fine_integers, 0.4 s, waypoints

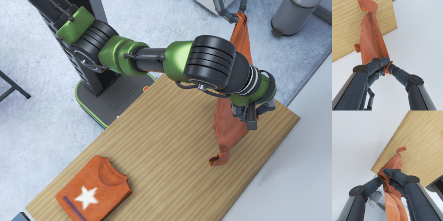R 759 -52 516, 25 12 -96, -72 -63 -27, 0, tips 0 -8 145, 12 0 146, -12 3 146. L 574 136 544, 64 5 -77, 38 85 38, 0, tips 0 4 145, 12 -4 147, -12 -7 148. Base. Camera 749 -345 1102, -23 26 -94, 74 67 1
75857,-5179,51565,-26481,12179,-2723,0,0,-757,14531,1152,36,14638,-1151,334,14649,57379,13610,54412,6582,23783,3103,0,0,369,14514,1151,-434,14660,-1152,-726,14772,0,0,0

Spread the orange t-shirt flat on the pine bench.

75278,-5658,54281,-27866,11694,-3677,0,0,2491,12319,1151,-2584,12998,-1152,-2312,13081,56438,13508,54214,7362,23133,2811,0,0,-2863,12232,1152,2204,13086,-1152,2176,13071,0,-9,-1
